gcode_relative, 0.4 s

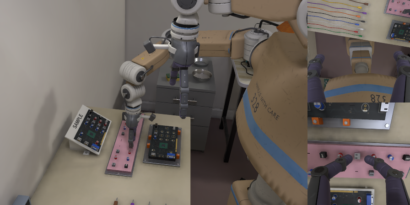R 433 -321 53, -1 1 -100, 21 98 0, 21, tips 0 -20 146, 0 18 147. L 348 8 470, 0 0 -100, 0 -100 0, 126, tips 0 75 146, 0 -74 147. Base. Camera 493 626 848, -12 -83 -54, -99 11 6

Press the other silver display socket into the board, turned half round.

T1 G91 G1 X1.5 Y-0.9 Z-0.9 A0.0 B0.0 C0.0 S22.1
T2 G91 G1 X-0.8 Y0.3 Z0.2
